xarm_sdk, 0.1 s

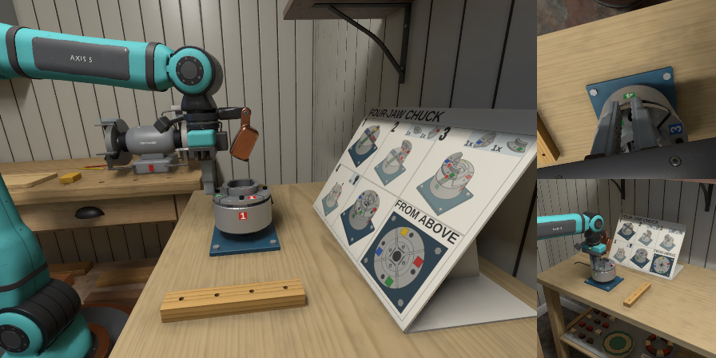R 534 -36 969, 0 0 -100, -8 100 0, 13. Camera 646 -569 1134, 2 96 -28, 100 -3 -4
arm.set_servo_cartesian([533.8, -36.4, 969.4, -180.0, 0.2, -175.7])
arm.set_gripper_position(100)

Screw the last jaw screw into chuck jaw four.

arm.set_servo_cartesian([549.6, -30.9, 968.5, -180.0, 0.0, -175.7])
